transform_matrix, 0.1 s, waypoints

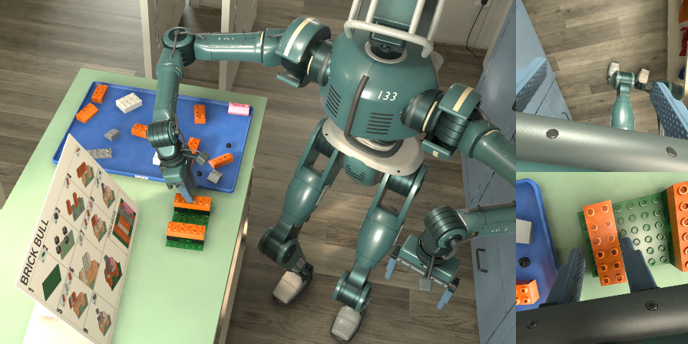R 426 -283 74, -16 29 -94, 88 47 0, 39. L 441 329 220, 0 0 -100, 0 -100 0, 110. Base. Camera 1268 391 1335, -59 -34 -74, -56 82 8
right matrix: -0.447 0.881 -0.156 0.426 0.832 0.474 0.288 -0.283 0.328 -0.001 -0.945 0.074; gripper: 0.039
left matrix: 1.000 0.002 0.000 0.441 0.002 -1.000 -0.001 0.329 0.000 0.001 -1.000 0.220; gripper: 0.110
base: 0.000 0.000 0.000

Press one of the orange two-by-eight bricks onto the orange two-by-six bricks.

right matrix: -0.444 0.880 -0.167 0.412 0.833 0.474 0.286 -0.307 0.331 -0.012 -0.943 0.078
